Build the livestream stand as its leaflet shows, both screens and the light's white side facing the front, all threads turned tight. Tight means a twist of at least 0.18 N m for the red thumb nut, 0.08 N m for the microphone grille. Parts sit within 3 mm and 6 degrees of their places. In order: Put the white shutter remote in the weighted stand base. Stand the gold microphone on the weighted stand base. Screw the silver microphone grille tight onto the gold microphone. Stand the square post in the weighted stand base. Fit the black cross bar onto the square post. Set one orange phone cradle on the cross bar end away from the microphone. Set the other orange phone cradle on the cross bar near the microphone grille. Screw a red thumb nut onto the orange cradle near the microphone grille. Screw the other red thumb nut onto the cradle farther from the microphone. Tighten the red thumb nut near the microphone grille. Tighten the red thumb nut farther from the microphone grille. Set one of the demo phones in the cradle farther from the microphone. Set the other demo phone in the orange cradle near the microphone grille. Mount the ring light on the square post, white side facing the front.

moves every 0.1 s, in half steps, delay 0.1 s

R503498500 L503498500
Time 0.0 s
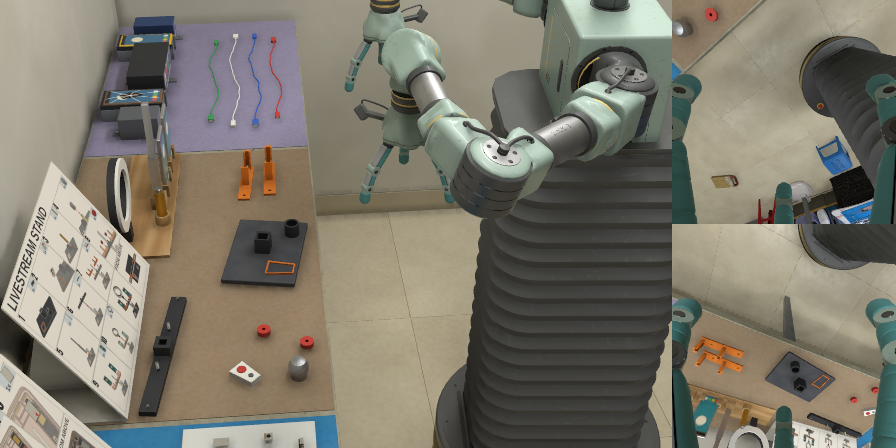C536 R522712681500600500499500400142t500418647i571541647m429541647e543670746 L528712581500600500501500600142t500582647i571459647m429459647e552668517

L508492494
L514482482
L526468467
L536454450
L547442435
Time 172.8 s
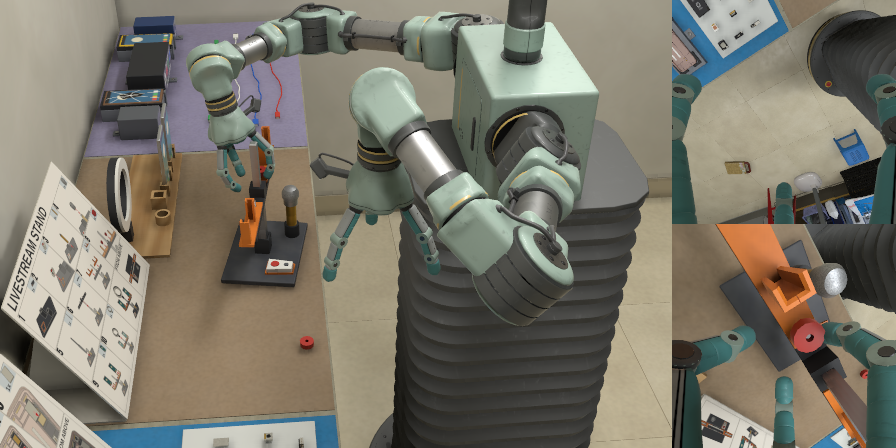C536 R451746639524597491545481413060t500464647i535521647m469518647e486692696 L512692507500600500492500600142t500582647i571459647m429459647e553664458

R476496507i491494498
R479496515i491492498
R489498520
R501498522
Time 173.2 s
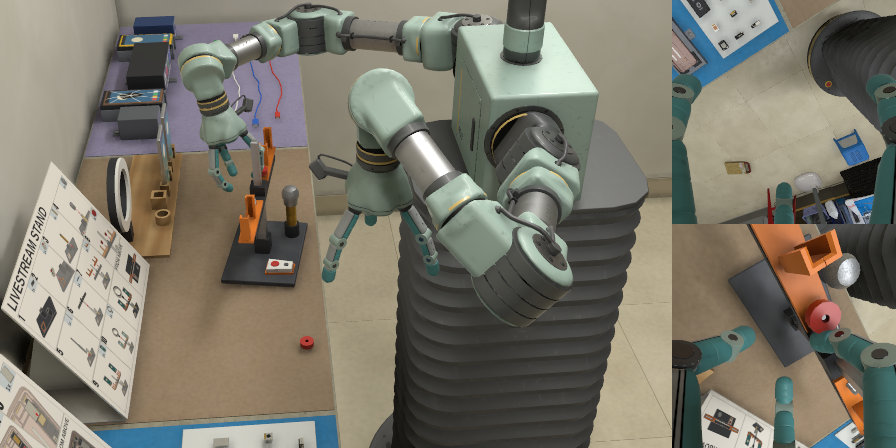C536 R447746640524597491545481413053t500464647i525518645m469518647e485690694 L512692506500600500492500600142t500582647i571459647m429459647e553664458

R510498525i501496500
R516498523i504499501
R519498521i505502501
R522500517i507503502
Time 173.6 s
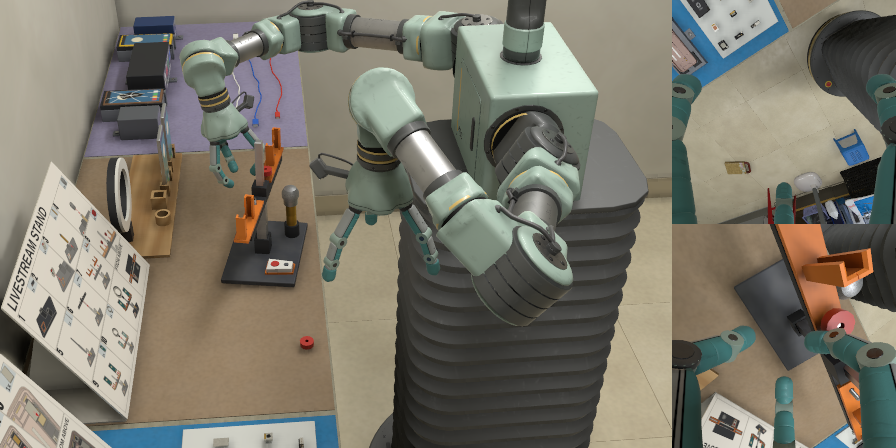C536 R448746644524597491545481413051t500464647i524515645m469518647e487690697 L512692507500600500492500600142t500582647i571459647m429459647e553664458

R527500510i510504502
R530500508i512505502
R533500501i514506503
R535500497i515509504e509518509
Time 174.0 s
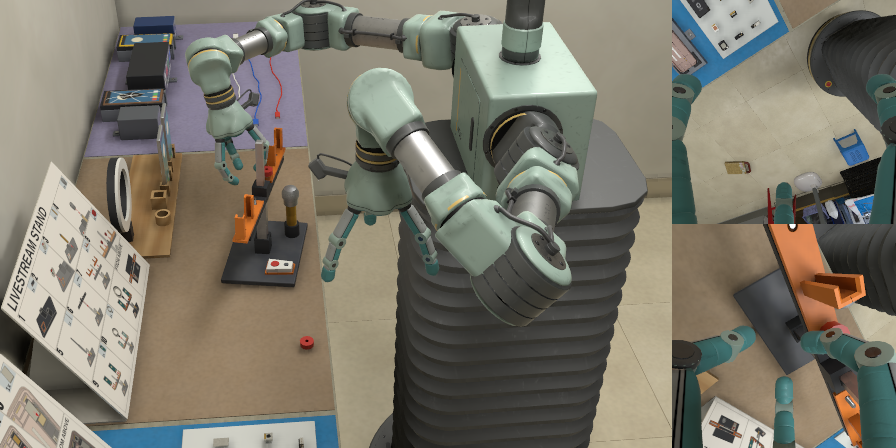C536 R451746646524597491545481413050t500464647i524510644m469518647e488690701 L512692507500600500492500600142t500582647i571459647m429459647e553664458

R535500497i516512504e509518509
R533500498i515512503e506512508
Ri502505500e505506507
Ri494499499
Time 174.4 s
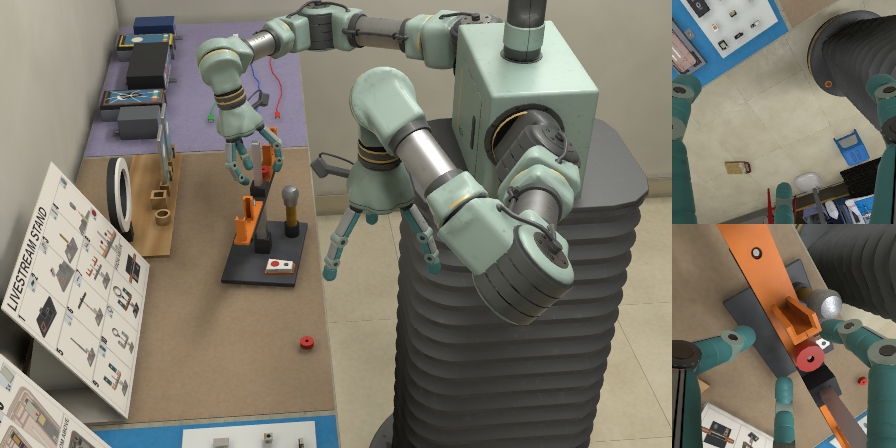C536 R456746645524597491545481413063t500464647i540521648m469518647e490693703 L513692507500600500492500600142t500582647i571459647m429459647e553664458

R504498502i492497499
Ri494497499
hold
hold
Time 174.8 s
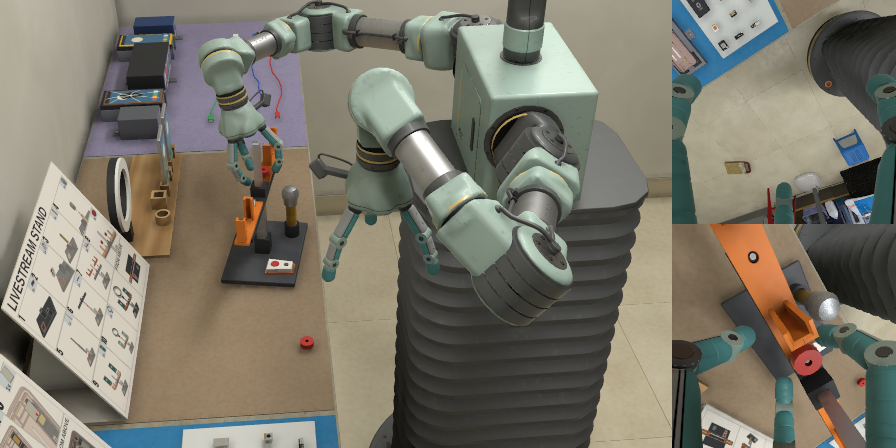C536 R456746646524597491545481413057t500464647i532519647m469518647e490693703 L512692507500600500492500600142t500582647i571459647m429459647e553664458

R491498494
R481498487
R479498481
R484498477
R491498477
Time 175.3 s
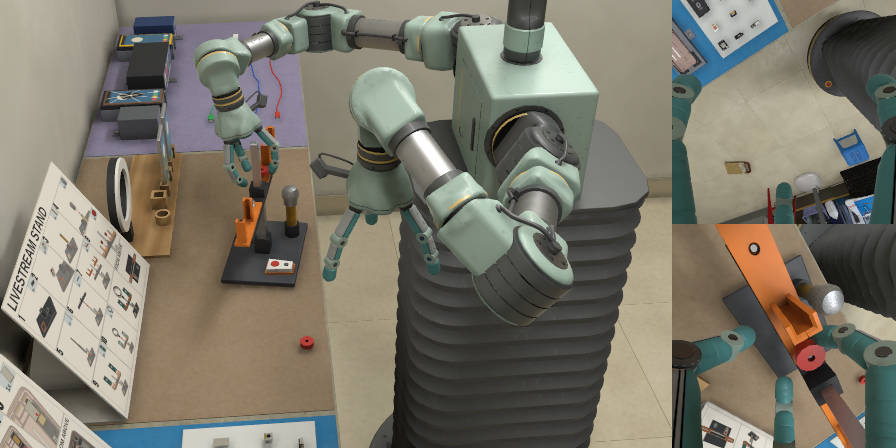C536 R454746643524597491545481413058t500464647i533518647m469518647e488692700 L512692507500600500492500600142t500582647i571459647m429459647e553664458

R492496479i496501500
R489496481i493501500
R484496487i492500499
R478498493i490499499
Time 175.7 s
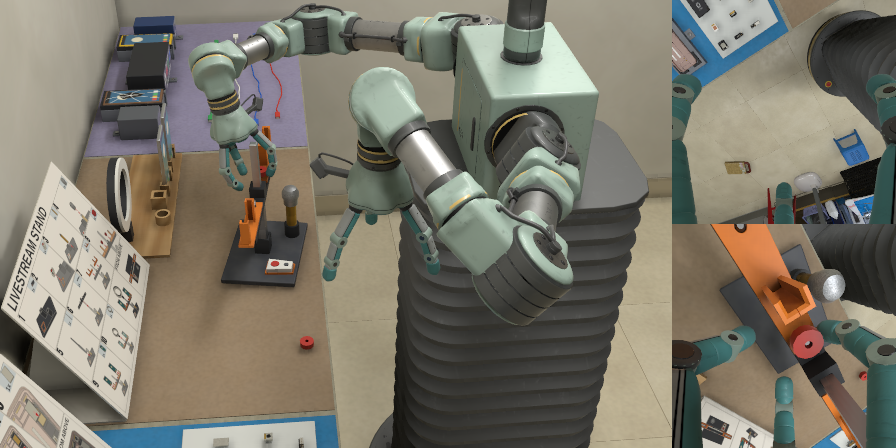C536 R452746640524597491545481413060t500464647i537520648m469518647e486692696 L512692507500600500492500600142t500582647i571459647m429459647e553664458

R476498500i490497498
R476498507i490495498
R480498514i491493498
R491498519i495495498
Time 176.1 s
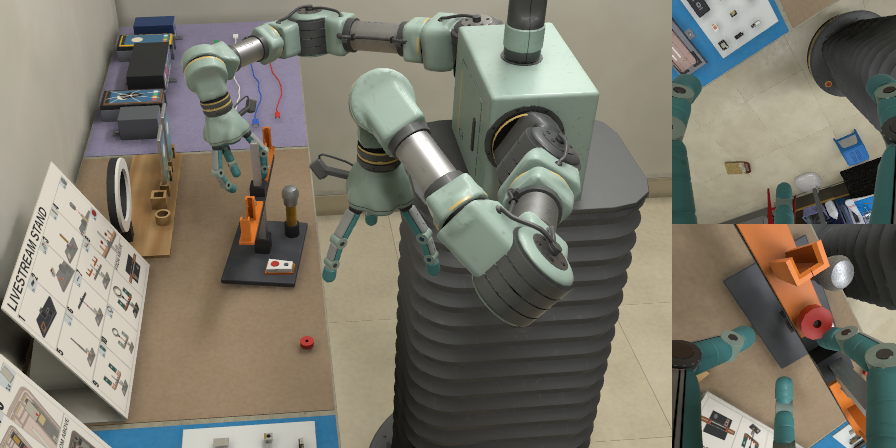C536 R448746640524597491545481413055t500464647i528520646m469518647e485692694 L512692506500600500492500600142t500582647i571459647m429459647e553664458

R501498522i499496499
R509498523
R515498524i504498501
R519498521i505500501
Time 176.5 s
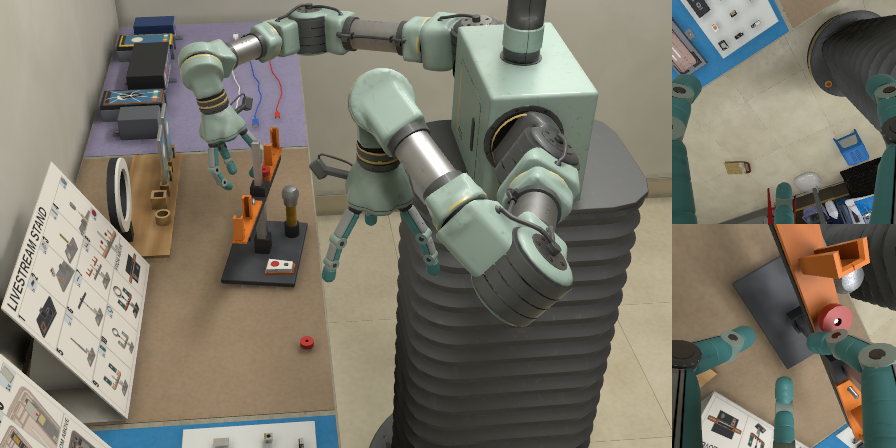C536 R448746643524597491545481413052t500464647i525516645m469518647e486691696 L512692507500600500492500600142t500582647i571459647m429459647e553664458

R522498517i507501502
R526500513i509501502
R530500508i512503503
R533500501i514505503
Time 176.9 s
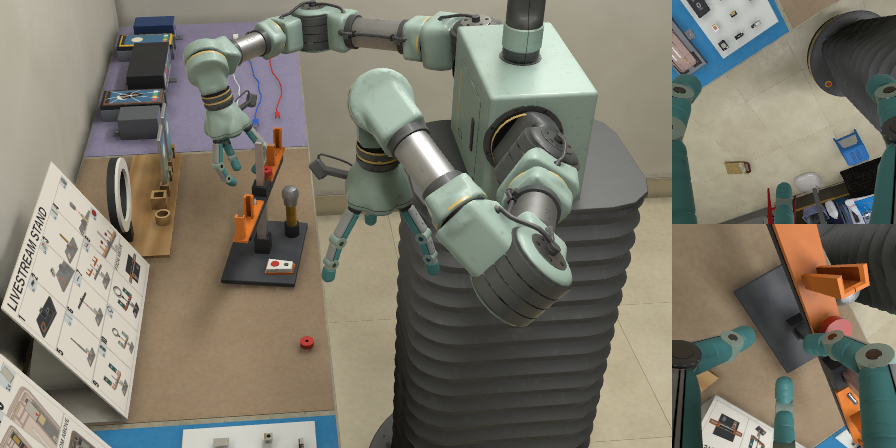C536 R450746645524597491545481413049t500464647i522513644m469518647e488691700 L512692506500600500492500600142t500582647i571459647m429459647e553664458

R532500497i516508504
R525502490i517511504
R514500485i514514503
R499498481i506508501
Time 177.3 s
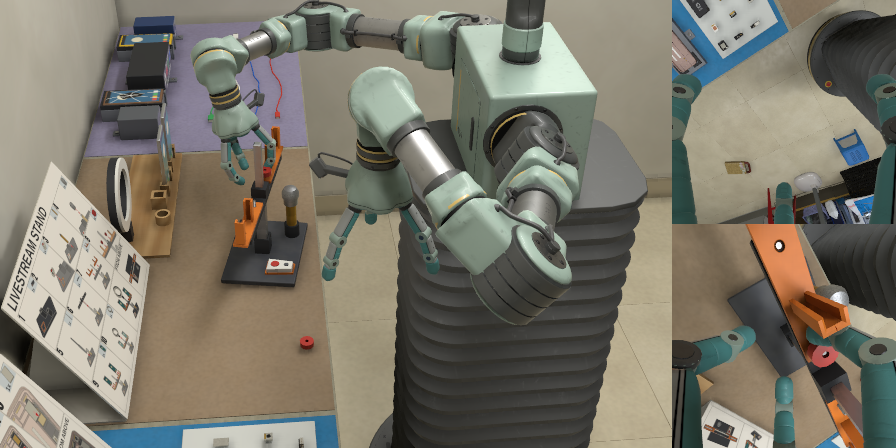C536 R454746645524597491545481413060t500464647i537517648m469518647e489692701 L512692507500600500492500600142t500582647i571459647m429459647e553664458

R493498480i495500499
R491498480i492497499
R492498481i491496499
R488498484i492497499
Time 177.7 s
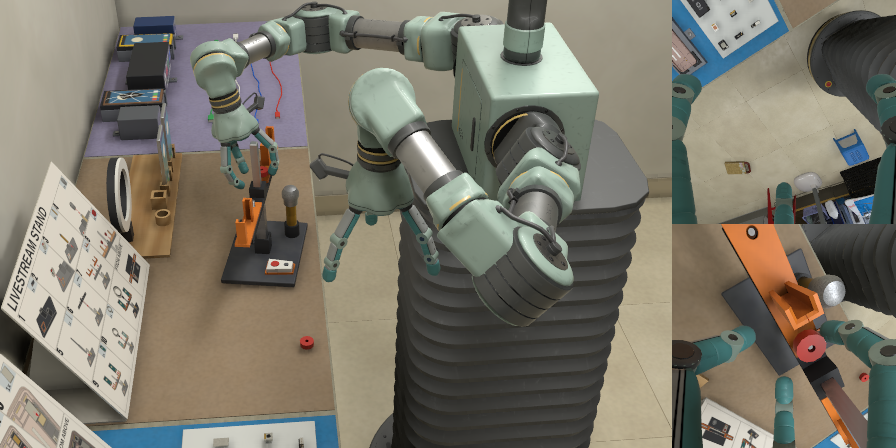C536 R453746641524597491545481413060t500464647i537520647m469518647e487692698 L512692507500600500492500600142t500582647i571459647m429459647e553664458

R485498489i492497499
R479498495
R476498500i491496498
R476498507i491494498
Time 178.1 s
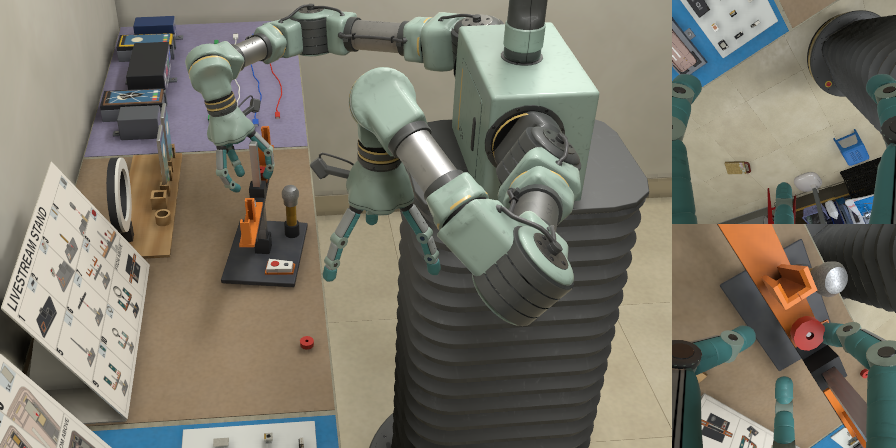C536 R451746639524597491545481413060t500464647i535522648m469518647e486692695 L512692507500600500492500600142t500582647i571459647m429459647e553664458

R480496514i491492498
R491496519i495493498
R501498522
R510498525i501496500
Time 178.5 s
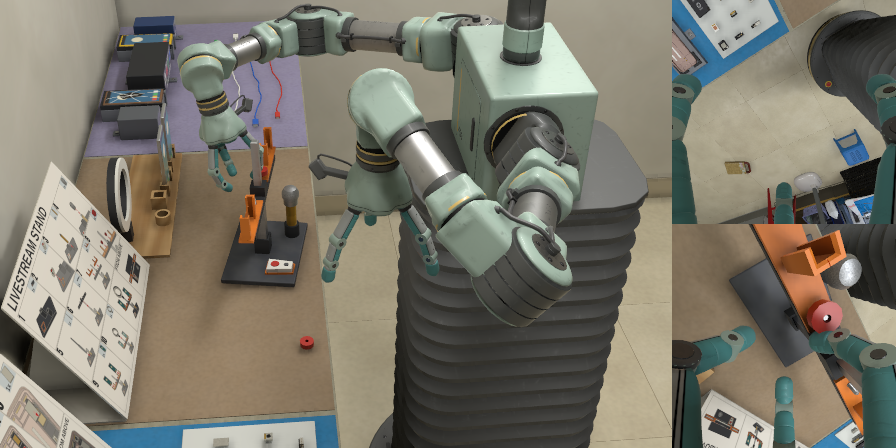C536 R447746641524597491545481413052t500464647i525516645m469518647e485691695 L512692506500600500492500600142t500582647i571459647m429459647e553664458

R516498523i504500501
R519498521i506503502
R522498517i508503502
R525500511i510504502
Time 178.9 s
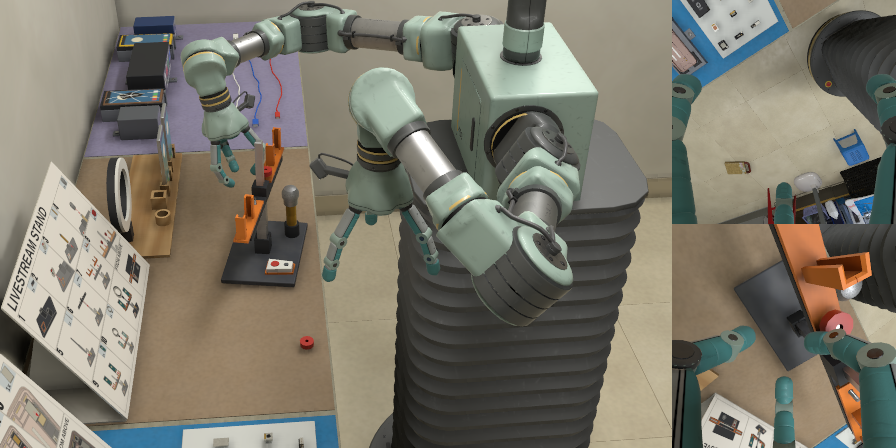C536 R449746644524597491545481413051t500464647i523515645m469518647e487691698 L512692507500600500492500600142t500582647i571459647m429459647e553664458

R530500508i513505503
R533500501i514507503
R532502497i515510504
R534502496i515512504
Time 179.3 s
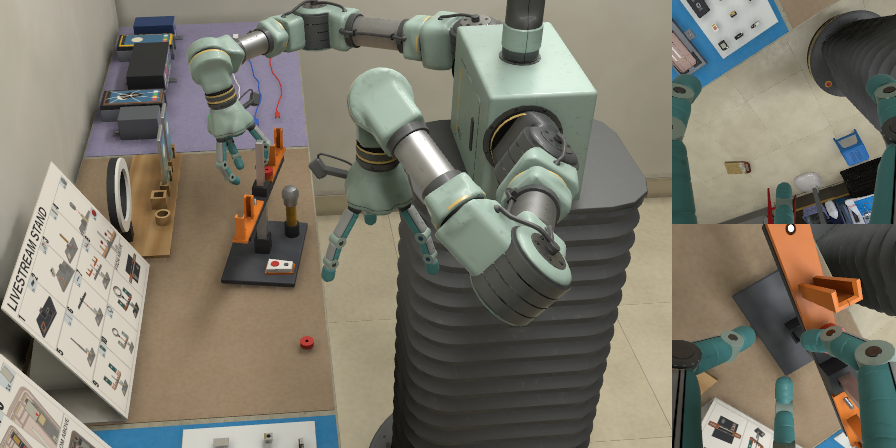C536 R452746646524597491545481413051t500464647i526509644m469518647e489691701 L512692507500600500492500600142t500582647i571459647m429459647e553664458

R530500498i513512503
R521498502i501504500
Ri494498499
R505498504i492497499
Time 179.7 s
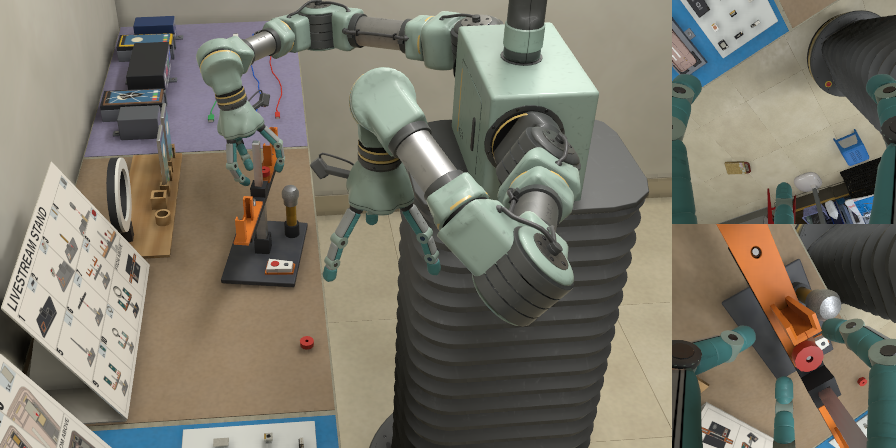C536 R456746645524597491545481413062t500464647i539522648m469518647e490692703 L512692506500600500492500600142t500582647i571459647m429459647e553664458

Ri494497499
hold
hold
R491498494
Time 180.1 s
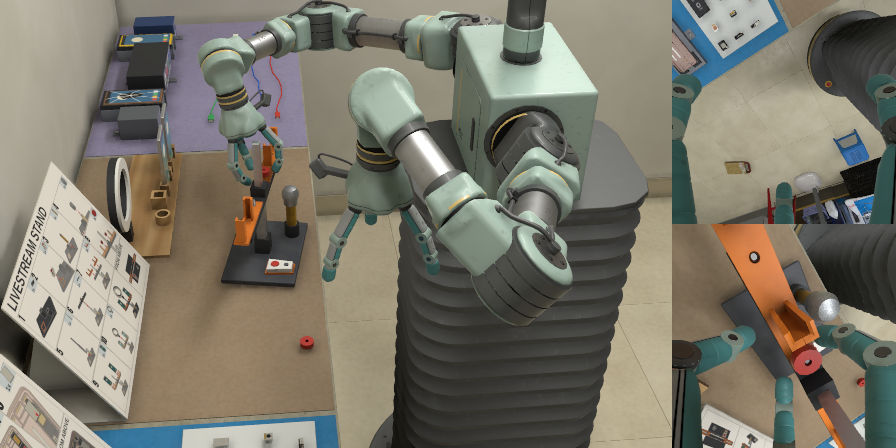C536 R457746646524597491545481413057t500464647i532518647m469518647e490692703 L512692507500600500492500600142t500582647i571459647m429459647e553664458

R481498487
R479498481
R484498477
R491498477i498500500
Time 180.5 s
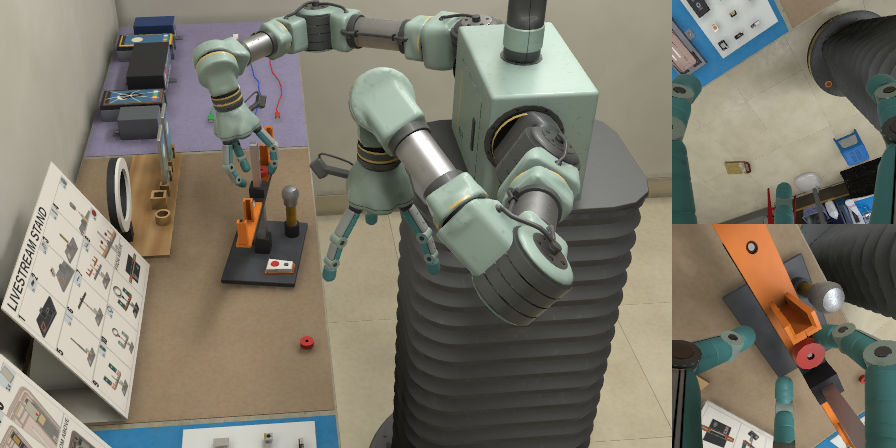C536 R454746643524597491545481413058t500464647i534517647m469518647e488692700 L512692507500600500492500600142t500582647i571459647m429459647e553664458

R492498479
R489498481i493501499
R484498487
R478496493i491500498
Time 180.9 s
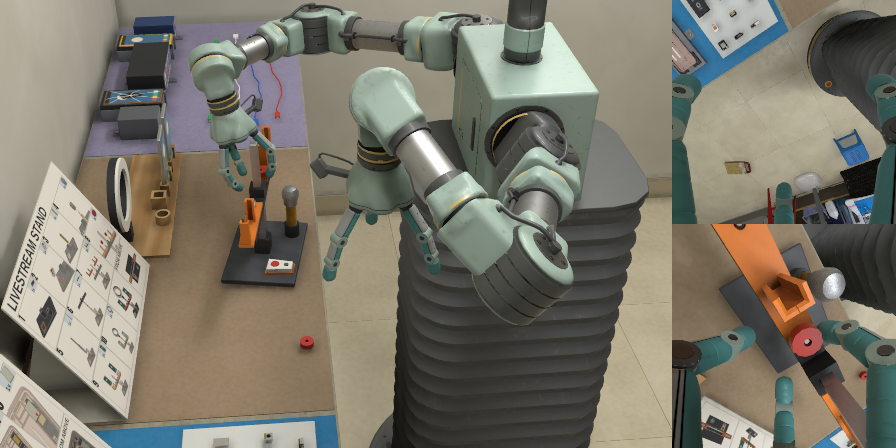C536 R452746640524597491545481413060t500464647i536520648m469518647e486692696 L512692507500600500492500600142t500582647i571459647m429459647e553664458

R476496500i490498498
R476496507i491495498
R480498514i492493498
R491498519i498496499
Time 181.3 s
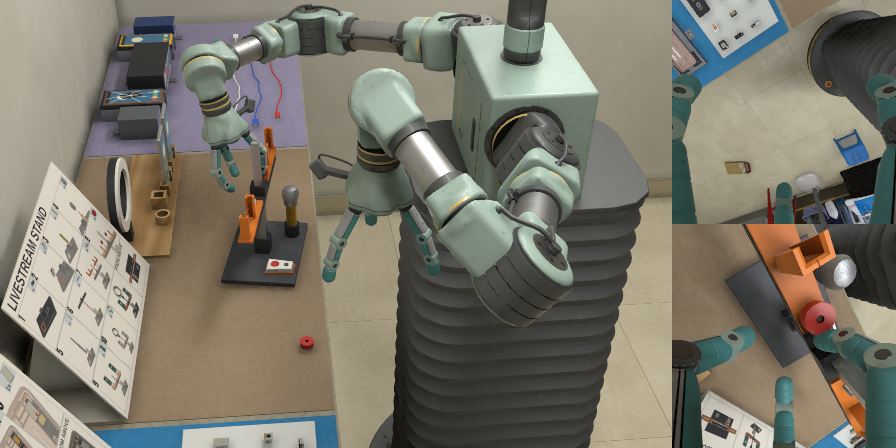C536 R448746640524597491545481413054t500464647i527519646m469518647e485691694 L512692506500600500492500600142t500582647i571459647m429459647e553664458

R501498522i501497500
R509498523i503497500
R516498523i504498501
R519498521i504500501
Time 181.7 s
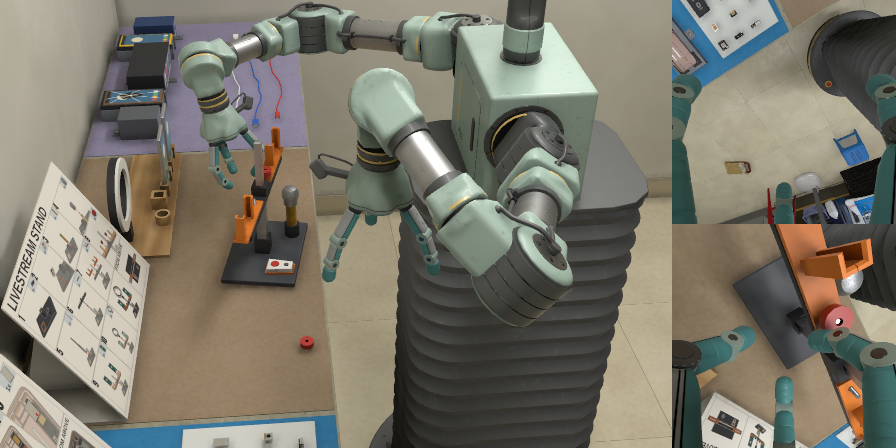C536 R448746643524597491545481413053t500464647i525517645m469518647e486691697 L512692506500600500492500600142t500582647i571459647m429459647e553664458

R523500518i506500502
R526500513i509500502
R530500508i512502503
R531502502i515503503
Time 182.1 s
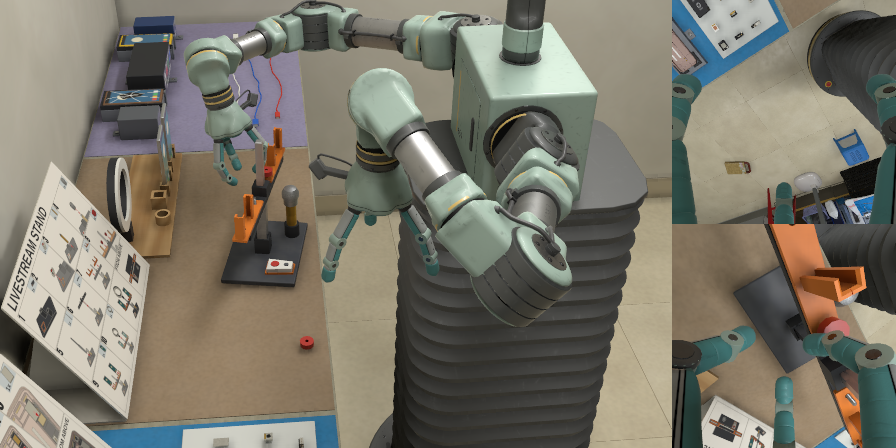C536 R450746645524597491545481413049t500464647i522512644m469518647e488691700 L512692507500600500492500600142t500582647i571459647m429459647e553664458

R530502498i517507504
R524502493i518511504
R514502485i518512504
R502498482i505508501
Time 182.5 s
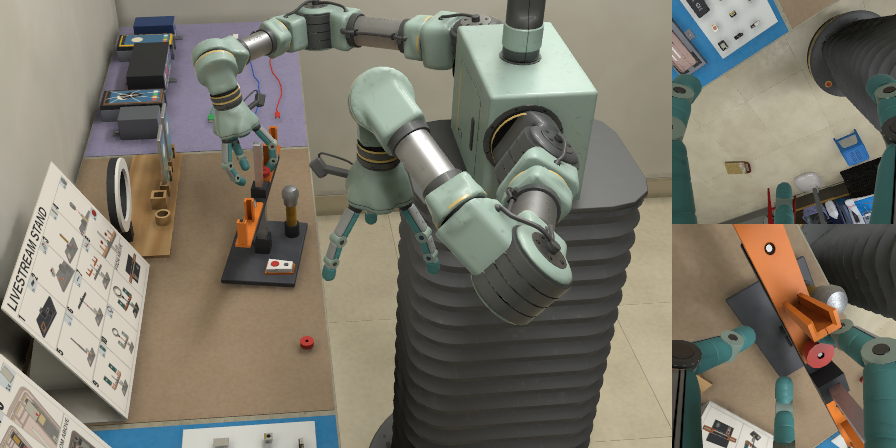C536 R454746645524597491545481413061t500464647i539518648m469518647e489692701 L512692507500600500492500600142t500582647i571459647m429459647e553664458

R495498479i494501499
R492498479i491499499
R491498480i493497499
R488498484i494498499
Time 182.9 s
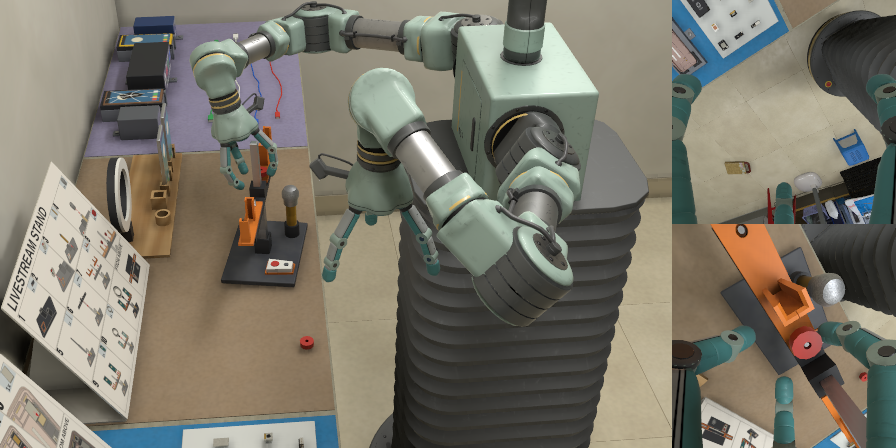C536 R453746641524597491545481413060t500464647i536520647m469518647e487692698 L512692507500600500492500600142t500582647i571459647m429459647e553664458

R486498490i494498499
R480498497i493497499
R477496502i492496498
R476496507i492495498
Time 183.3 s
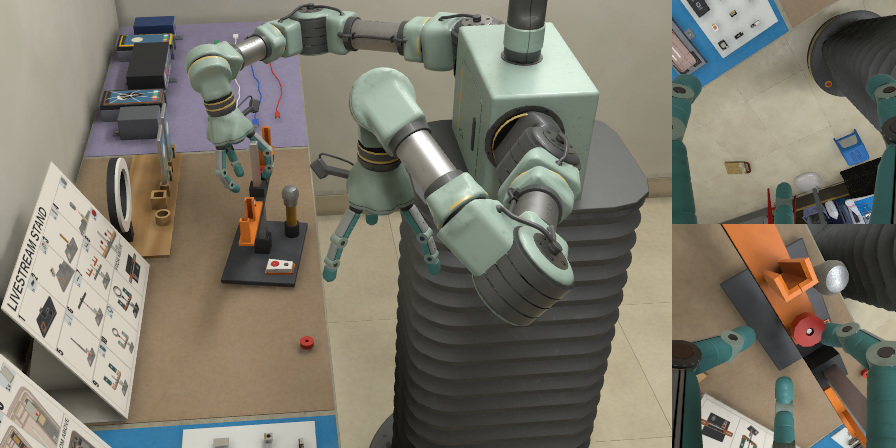C536 R450746639524597491545481413060t500464647i534522647m469518647e486691695 L512692507500600500492500600142t500582647i571459647m429459647e553664458

R479496512i492493498
R488498518
R499498523i498495499
R510498525i501496500
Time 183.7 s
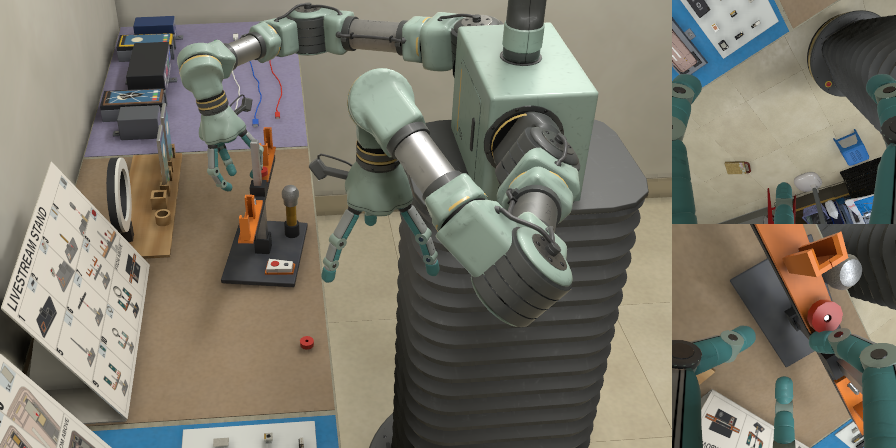C536 R447746641524597491545481413053t500464647i525518645m469518647e485691695 L512692506500600500492500600142t500582647i571459647m429459647e553664458

R517498524i503496500
R519500521i504499501
R522500517i505502501
R525500511i508503502
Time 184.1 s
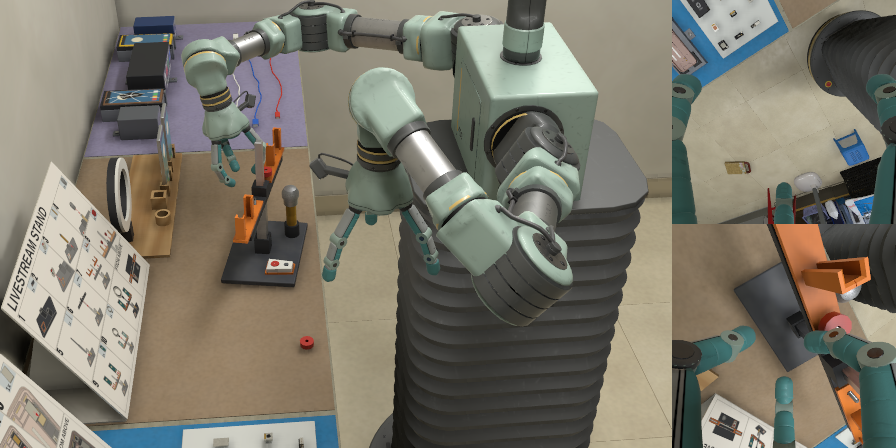C536 R449746644524597491545481413051t500464647i523514644m469518647e487690698 L512692507500600500492500600142t500582647i571459647m429459647e553664458

R530500508i510504503
R531500502i512505503
R533500498i514508504
R535502497i515512504
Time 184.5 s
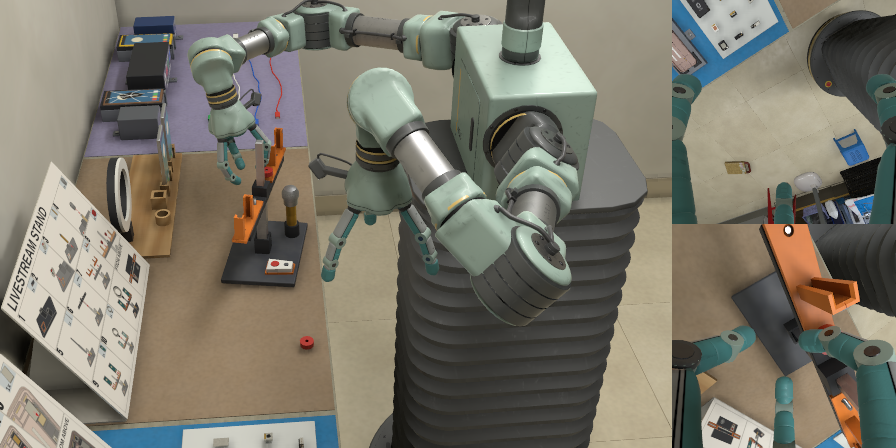C536 R452746646524597491545481413050t500464647i525508644m469518647e489691701 L512692507500600500492500600142t500582647i571459647m429459647e553664458

R533500498i516513504
R521498502i506508501
R511498502i497500499
Ri493498499
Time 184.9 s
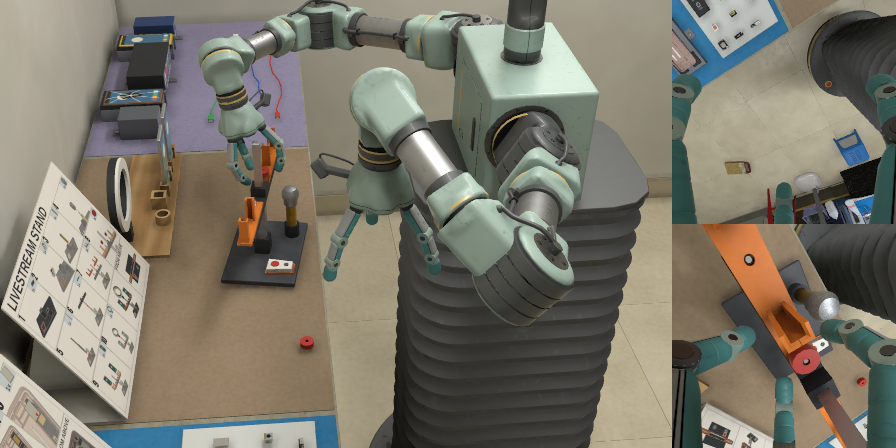C536 R457746646524597491545481413061t500464647i538521648m469518647e490692703 L512692506500600500492500600142t500582647i571459647m429459647e553664458

hold
Ri496498500
hold
R496498498
R487498492
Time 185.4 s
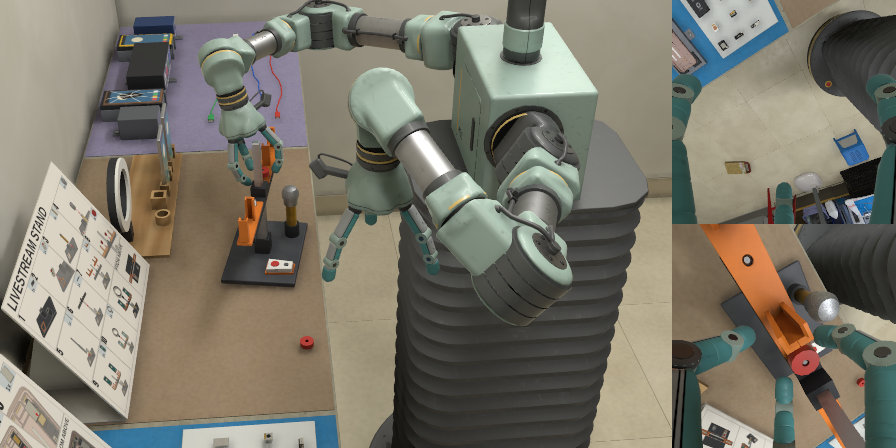C536 R457746645524597491545481413057t500464647i531518647m469518647e490692703 L512692507500600500492500600142t500582647i571459647m429459647e553664458

R481498484
R482498478
R487498478
R489496478
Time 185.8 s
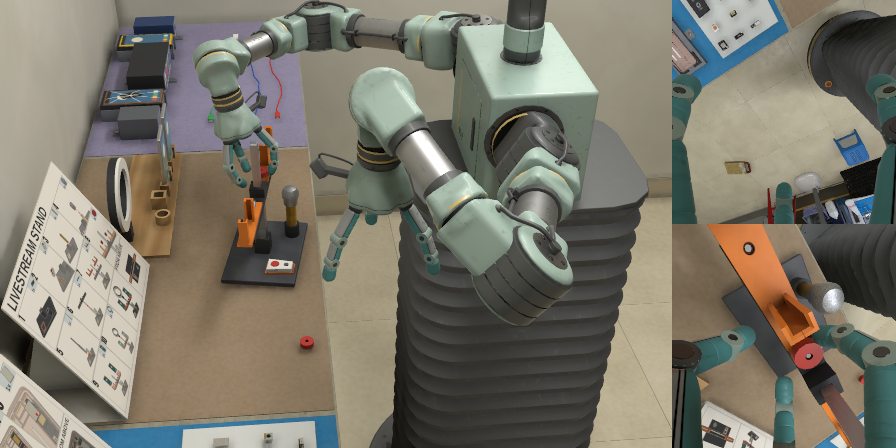C536 R454746643524597491545481413058t500464647i534517647m469518647e488692699 L512692507500600500492500600142t500582647i571459647m429459647e553664458

R489496481i496501499
R486496483i493501499
R481498491i491501498
R478496496i490499498
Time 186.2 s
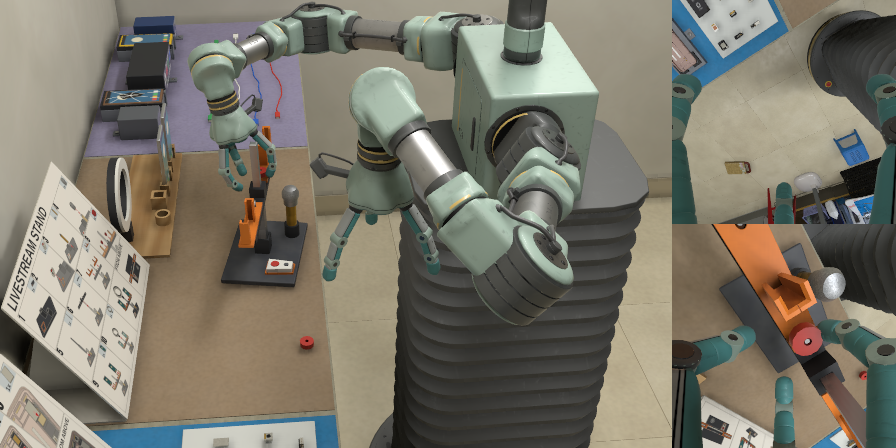C536 R452746640524597491545480413060t500464647i537520648m469518647e486691696 L512692507500600500492500600142t500582647i571459647m429459647e553664458

R475496503i490497498
R476496512i491495498
R483498517i493494498
R497498520i501498500
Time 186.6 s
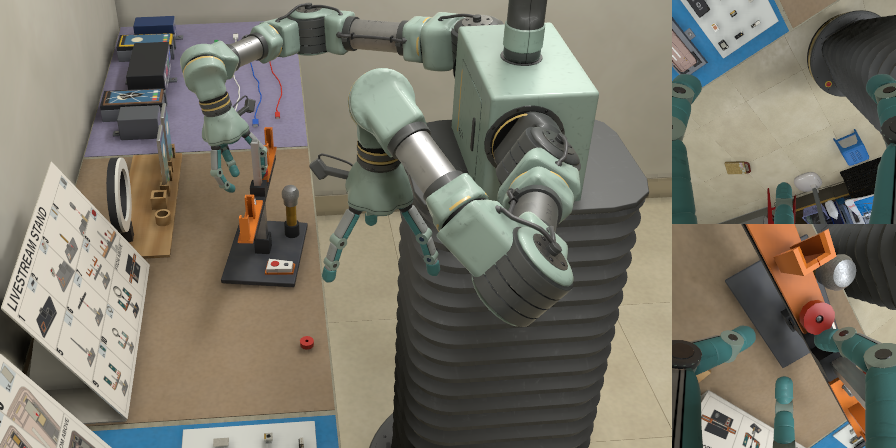C536 R448746640524597491545481413055t500464647i527519646m469518647e485690694 L512692506500600500492500600142t500582647i571459647m429459647e553664458

R505498521i504499501
R513498522i505500501
R518498522i505500501
R521498519i506500501
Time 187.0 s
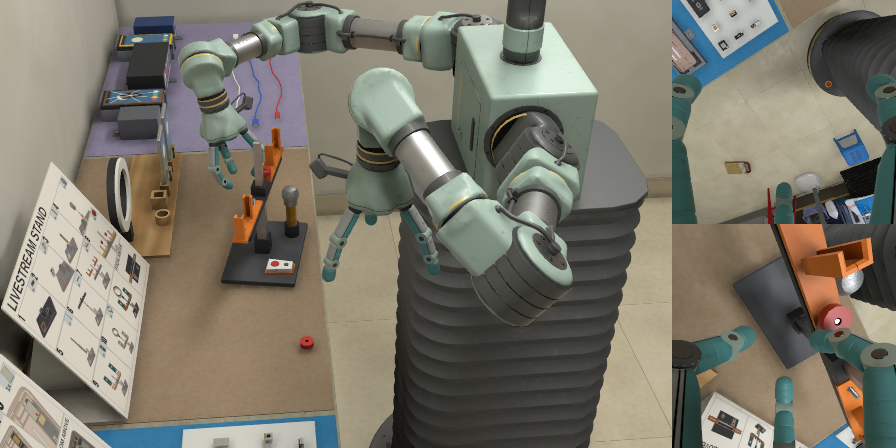C536 R448746643524597491545481413054t500464647i526519646m469518647e486690697 L512692506500600500492500600142t500582647i571459647m429459647e553664458

R526500516i508499502
R528500512i511500502
R532502507i514501503
R533502501i517503504
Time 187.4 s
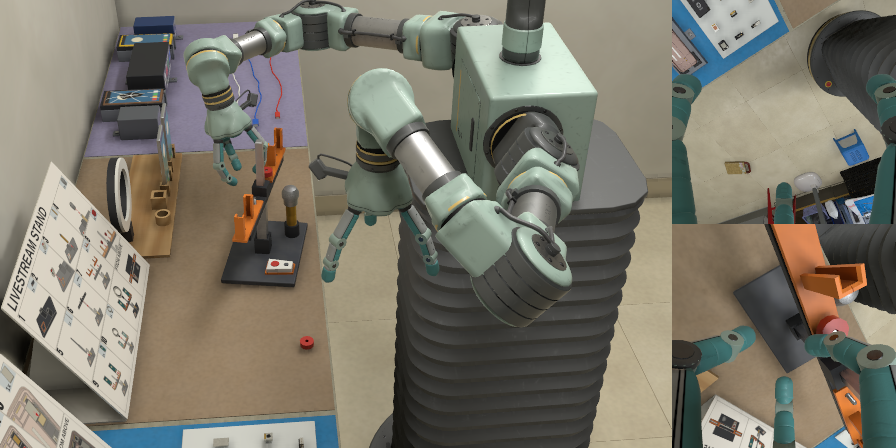C536 R450746645524597491545481413050t500464647i521514644m469518647e488690700 L512692506500600500492500600142t500582647i571459647m429459647e553664458

R536502499i519506504
R537504501i520511505e510520510
R533502501i519516504e510518510
Ri502507501e506512505
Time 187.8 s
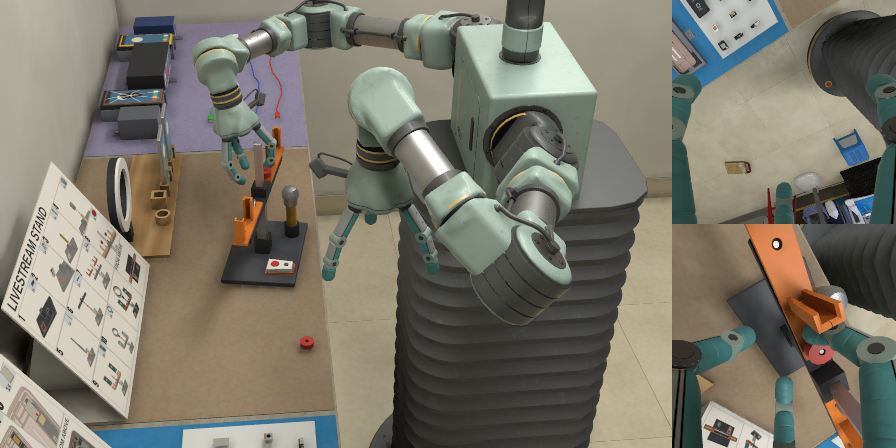C536 R455746646524597491545481413060t500464647i538517648m469518647e490692703 L512692507500600500492500600142t500582647i571459647m429459647e553663458

Ri493500499
Ri490497499
hold
R503498500i496499499
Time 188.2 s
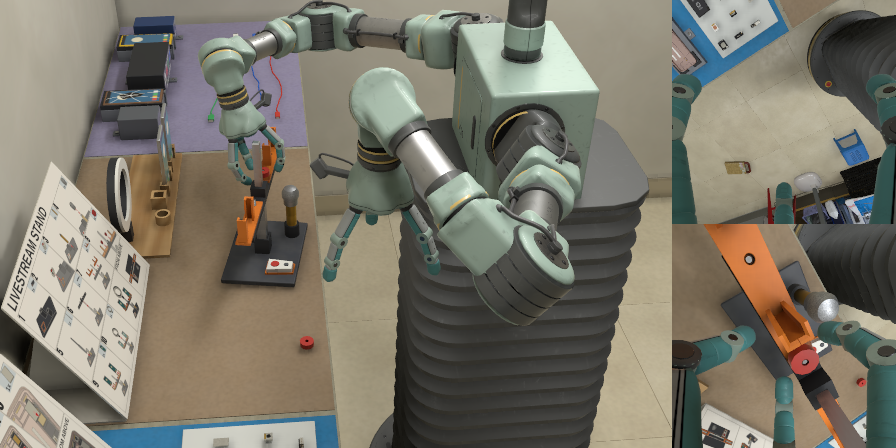C536 R457746646524597491545481413058t500464647i534519647m469518647e491693703 L512692507500600500492500600142t500582647i571459647m429459647e553663458

Rt500503500i496499499m502499500
R508496497499494506500t500507499i492496498m508495498
R511494495500490510500t500503500i497498500m503498500
R513492494498486514500t500506498i493496498m508495497
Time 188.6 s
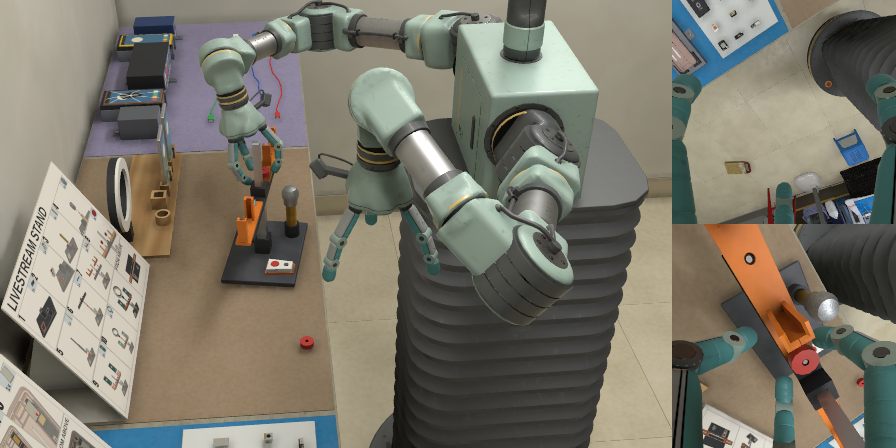C536 R457746645523597491547481414048t500468646i528516646m473516646e491693703 L512692507500600500492500600142t500582647i571459647m429459647e553663458

R514490492499486516500t500514495i483490493m517490493
R514492492499486516500t500502500i498498500m502499500
R514492492499486516500t500507498i490494497m509495497
R514492492499486516500t500513495i482491491m517491491
